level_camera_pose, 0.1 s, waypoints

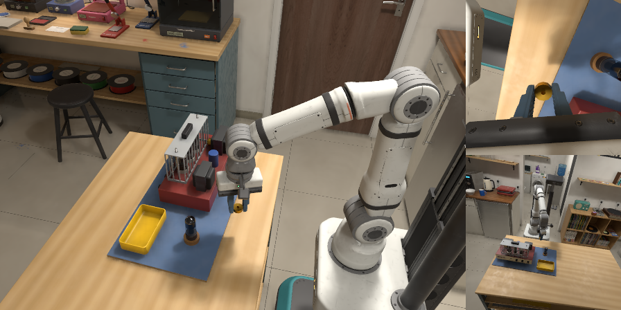R 29 735 648, 0 100 1, -98 0 -17, 26. Base. Camera 1698, 1 65 76, 100 -2 0
R507684412500600501402500483026 B500500500

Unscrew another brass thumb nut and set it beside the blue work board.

R510697408500600500401500490014 B501500500
